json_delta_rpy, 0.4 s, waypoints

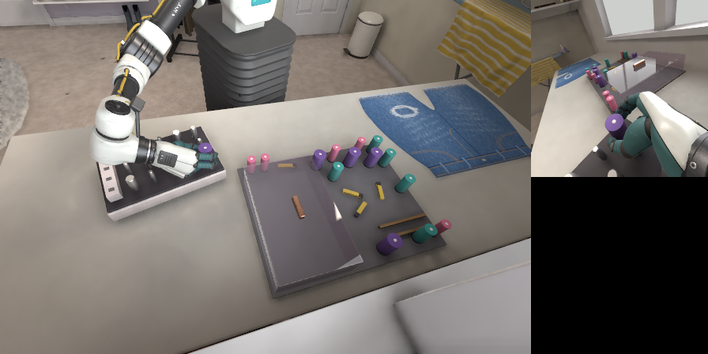R 461 -441 98, -29 74 -61, 93 37 1, 44, tips 15 18 124, 23 77 125, 6 77 124, -10 43 57, -22 41 51. Base. Camera 895 -596 621, -43 39 -82, 58 81 8

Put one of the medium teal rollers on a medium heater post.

{"arm": {"position": {"x": 28.9, "y": 10.0, "z": 48.7}, "rotation": {"roll": -4.9, "pitch": -0.7, "yaw": -2.3}, "grip": 0.43, "thumb": {"thumb_x": 0.1, "thumb_y": 0.9, "thumb_z": 0.7}, "index": {"index_x": 0.5, "index_y": -0.9, "index_z": 0.5}, "middle": {"middle_x": 0.0, "middle_y": -1.8, "middle_z": 0.9}, "ring": {"ring_x": 0.0, "ring_y": -2.6, "ring_z": 8.7}, "little": {"little_x": 1.0, "little_y": -2.6, "little_z": 8.0}}, "base": {"forward": 0.1, "left": 0.2, "turn_left": 0.0}}
